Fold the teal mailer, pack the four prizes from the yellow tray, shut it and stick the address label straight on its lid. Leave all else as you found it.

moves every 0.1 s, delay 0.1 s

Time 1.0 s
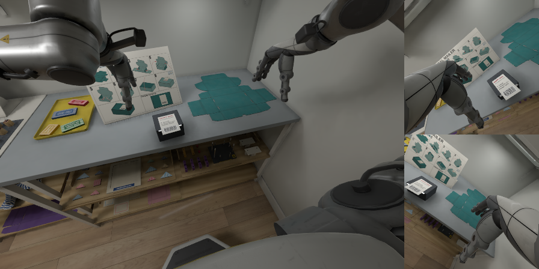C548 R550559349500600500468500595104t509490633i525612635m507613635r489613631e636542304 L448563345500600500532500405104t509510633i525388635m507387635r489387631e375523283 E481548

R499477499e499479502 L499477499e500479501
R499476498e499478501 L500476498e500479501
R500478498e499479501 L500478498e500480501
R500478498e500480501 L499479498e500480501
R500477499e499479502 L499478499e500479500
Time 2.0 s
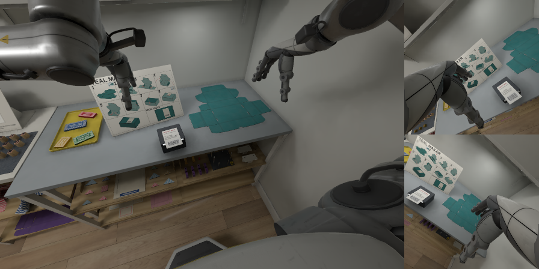C548 R550560349500600500468500595104t509490633i525612635m507613635r489613631e636542304 L448563345500600500532500405104t509510633i525388635m507387635r489387631e375523283 E481548

R499477498e499478502 L499477499e501479501
R499476499e499478502 L499476499e500479500
R499479499e499481501 L499480498e500481501
R500479498e499481501 L499479498e500481501
R500479498e500481501 L500479499e500480501
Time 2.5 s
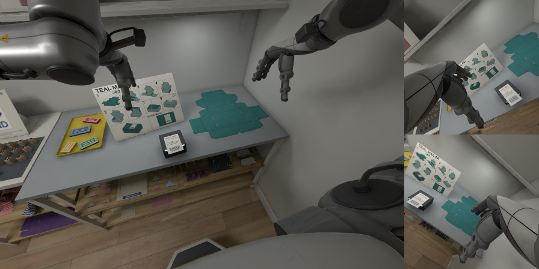C548 R550560349500600500468500595104t509490633i525612635m507613635r489613631e636543304 L448563345500600500532500405104t509510633i525388635m507387635r489387631e375524283 E481548

R500478498e499480502 L500478499e501480501
R499479498e499481502 L499479498e500481501
R499481498e500481501 L499481498e500482501
R499484498e500483500 L499485498e500484501
R500489498e500489501 L499489498e500489501
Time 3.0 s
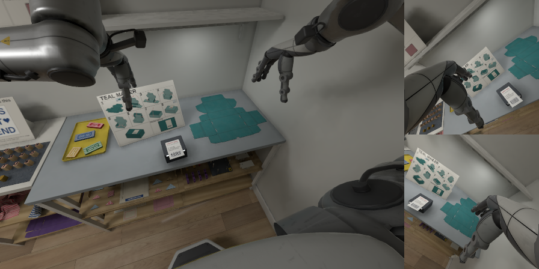C548 R550560349500600500468500595104t509490633i525612635m507613635r489613631e636543304 L448564345500600500532500405104t509510633i525388635m507387635r489387631e375524283 E481548

R500494499
hold
L499499499
hold
hold
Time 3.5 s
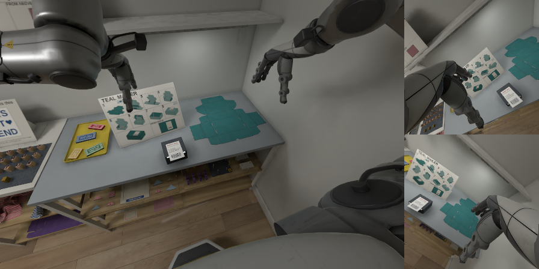C548 R550561349500600500468500595104t509490633i525612635m507613635r489613631e636543304 L448564345500600500532500405104t509510633i525388635m507387635r489387631e375523283 E481548

hold
R499499497
R495501498499500503500
R489503498496499507500e498506504
R482506498493499511500e497509506
R475508498491499515500e495512508
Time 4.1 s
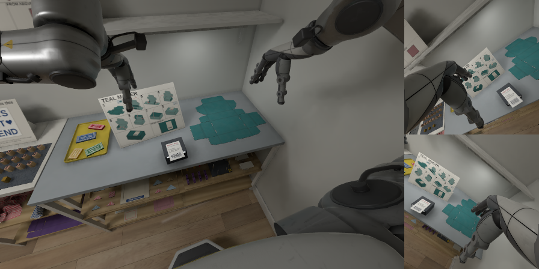C548 R547563348493600496467502595104t509490633i525612635m507613635r489613631e636545305 L448565345500600500532500405104t509510633i525388635m507387635r489387631e375524283 E481548

R468509497488500520500e495518509
R461507497485501525500e495523510
R457505497481502529500e494530511
R454501499477504533500e491533512 L500499498
R454497504473507536500e491536510
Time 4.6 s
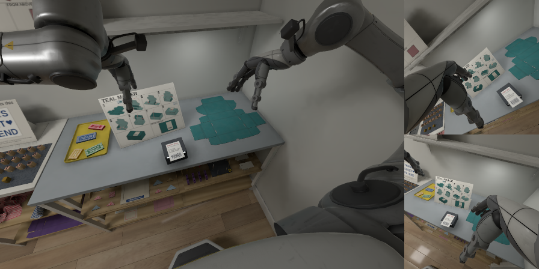C548 R528566347458587473466512593104t509490633i525612635m506613635r489613631e633554309 L448565345500600500532500405104t509510633i525388635m507387635r489387631e375524283 E481548

R455493511468510539500e488539510
R458492519463514540500e486543509
R464493531459517541500e484546507
R472499544455521541500e481549505
R480512557451525539500e479550503
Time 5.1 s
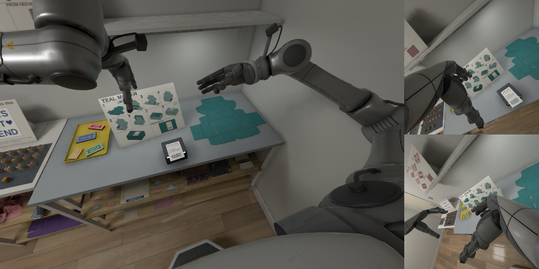C548 R504560355412515455465544583104t509490633i525612635m506613635r489613631e627574315 L448565345500600500532500405104t509510633i525388635m507387635r489387631e375523283 E481548

R488530567447528537500e477551500
R496549571446530535500e475549498
R503563569445532534500e473546496
R507564560447532532500e472540497
R509560548449531531500e471533500 L499499498
